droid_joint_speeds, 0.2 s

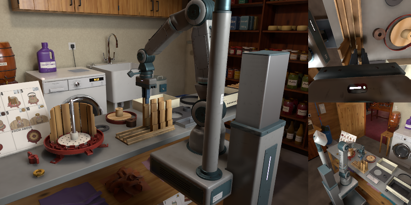R joints -16 4 -9 124 1 52 -85, 419 47 920, 0 0 -100, 100 2 0, 9. Torso joints 402. Base. Camera -539 772 1265, 74 -61 -28, -63 -78 1

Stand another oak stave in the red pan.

[-0.16, -0.18, 0.14, -0.26, -0.07, 0.43, 0.58, 1.00, -0.001, 0.000, 0.000, 0.00]
